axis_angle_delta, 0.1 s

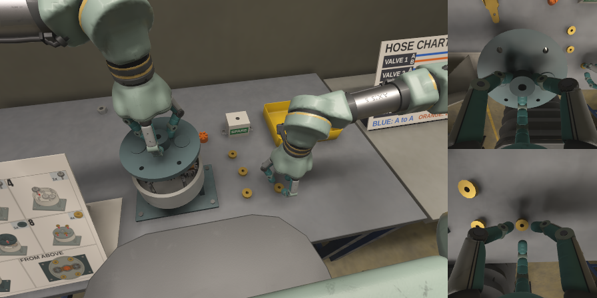R 357 -222 50, 0 0 -100, -53 -84 0, 35, tips 0 -25 147, 22 13 147, -22 13 147. L 406 62 232, 0 0 -100, 50 -87 0, 33, tips 0 25 145, 22 -12 146, -20 -12 146. Camera 100 -15 570, 60 -11 -79, -18 -98 0

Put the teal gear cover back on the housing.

right position: 0.0 0.0 0.0; gripper: 3.5; thumb: 0.0 0.0 0.0; index: 0.0 0.0 0.0; middle: 0.0 0.0 0.0
left position: -0.1 0.1 0.0; rotation: -0.46 -0.89 -0.06 0.1; gripper: 1.8; thumb: 0.2 -2.8 -1.5; index: -3.5 2.3 -2.8; middle: 2.9 1.6 -1.9
